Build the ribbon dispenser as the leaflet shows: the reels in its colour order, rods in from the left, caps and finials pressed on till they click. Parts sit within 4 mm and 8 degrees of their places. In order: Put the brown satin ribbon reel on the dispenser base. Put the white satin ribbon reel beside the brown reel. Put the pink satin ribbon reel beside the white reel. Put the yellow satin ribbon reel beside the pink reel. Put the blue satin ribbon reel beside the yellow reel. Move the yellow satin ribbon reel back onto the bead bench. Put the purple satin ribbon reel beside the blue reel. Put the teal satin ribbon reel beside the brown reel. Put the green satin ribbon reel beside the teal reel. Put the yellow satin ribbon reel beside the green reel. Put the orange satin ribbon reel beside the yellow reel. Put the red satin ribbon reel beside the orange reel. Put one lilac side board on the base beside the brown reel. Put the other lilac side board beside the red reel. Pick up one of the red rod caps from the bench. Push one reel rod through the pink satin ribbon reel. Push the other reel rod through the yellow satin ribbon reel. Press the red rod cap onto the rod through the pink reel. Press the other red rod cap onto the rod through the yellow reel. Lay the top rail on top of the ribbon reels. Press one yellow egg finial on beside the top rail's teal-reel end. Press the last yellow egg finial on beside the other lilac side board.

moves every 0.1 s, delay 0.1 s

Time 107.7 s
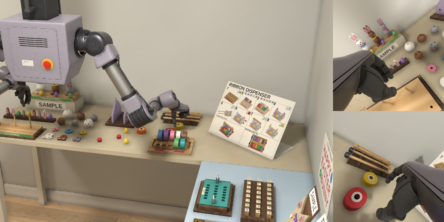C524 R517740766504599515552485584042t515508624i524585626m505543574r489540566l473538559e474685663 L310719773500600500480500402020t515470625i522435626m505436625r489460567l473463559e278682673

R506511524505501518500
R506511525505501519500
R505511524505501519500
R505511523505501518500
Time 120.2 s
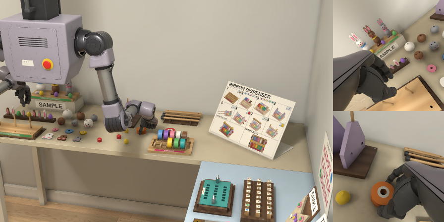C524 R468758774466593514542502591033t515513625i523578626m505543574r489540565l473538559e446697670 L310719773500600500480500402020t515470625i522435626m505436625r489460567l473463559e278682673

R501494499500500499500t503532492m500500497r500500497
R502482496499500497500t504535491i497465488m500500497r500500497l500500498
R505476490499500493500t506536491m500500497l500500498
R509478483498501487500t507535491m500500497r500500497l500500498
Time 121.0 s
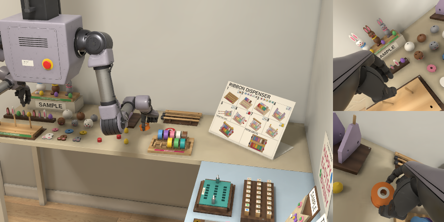C524 R474746764493599510542494590031t512514624i523576625m505544567r488541558l473538554e441696658 L310719773500600500480500402020t515470625i522435626m505436625r489460567l473463559e278682673

R513486475497500480500t508535491m500500497r500501498l500501498
R512486476497500481500
R512486476497500481500
R512487476497500480500m500501499r500501500l500501499
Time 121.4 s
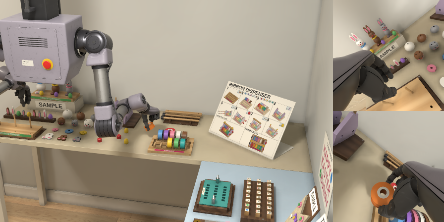C524 R480741755517598507540487591031t514514624i523576625m505544564r488542556l473539552e438694652 L310719773500600500480500402020t515470625i522435626m505436625r489460567l473463559e278682673

R512489476497501481500
R513491476498501481500
R514494475498501481500
R514498475497500480500
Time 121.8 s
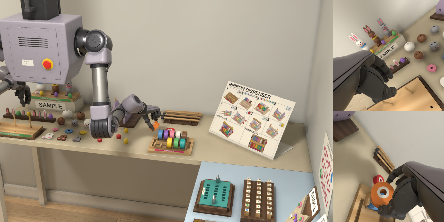C524 R487735743547588503535478591031t514514624i523576625m505545563r488543556l472540551e435690641 L310719773500600500480500402020t515470625i522435626m505436625r489460567l473463559e278682673

R513502476497500480500
R513506476497500481500
R513509476497500481500
R514511476497500481500
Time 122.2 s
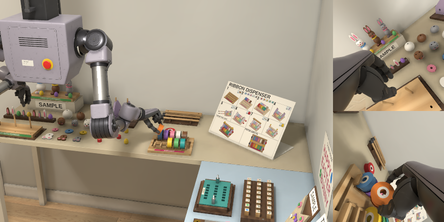C524 R492735734566575500530474592031t514514624i523576625m505545563r488543556l472540551e438686635 L310719773500600500480500402020t515470625i522435626m505436625r489460567l473463559e278682673

R511513480498500484500
R508516487499500489500
R504513494500500495500
R502507498500500498500
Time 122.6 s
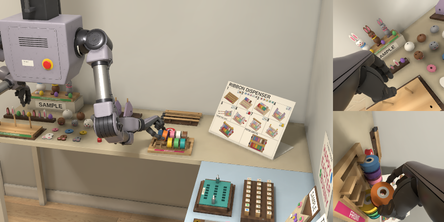C524 R497740726582558498524470593031t514514624i523576625m505545563r488543556l472540551e442684632 L310719773500600500480500402020t515470625i522435626m505436625r489460567l473463559e278682673

hold
hold
hold
R500505501499501501500
R500509501499502502500
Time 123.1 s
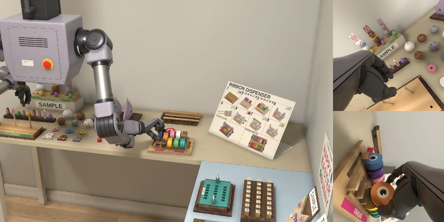C524 R498742725583556498523470593031t514514624i523576625m505545563r488543556l472540551e442684633 L310719773500600500480500402020t515470625i522435626m505436625r489460567l473463559e278682673

R501508501
R503504500500501499500
R501504500499500494500
R496506500498500489500
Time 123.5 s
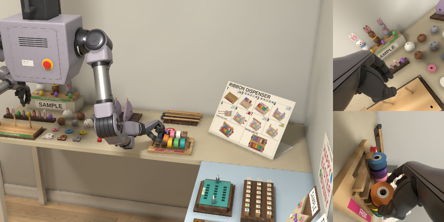C524 R498745725582557496525471592031t514514624i523576625m505545563r488543556l472540551e442685634 L310719773500600500480500402020t515470625i522435626m505436625r489460567l473463559e278682673

R493508501498500486500
R494510501498500487500
R496509501499500490500
R497508500499500493500
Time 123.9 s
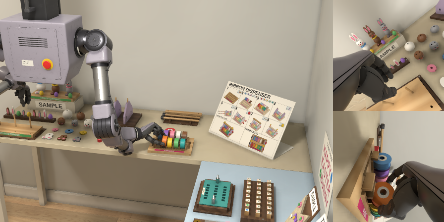C524 R497747726591542494520469593031t515514624i523576625m505545563r488543556l472540551e439689639 L310719773500600500480500402020t515470625i522435626m505436625r489460567l473463559e278682673

hold
hold
hold
R500500500t503519497i498482496
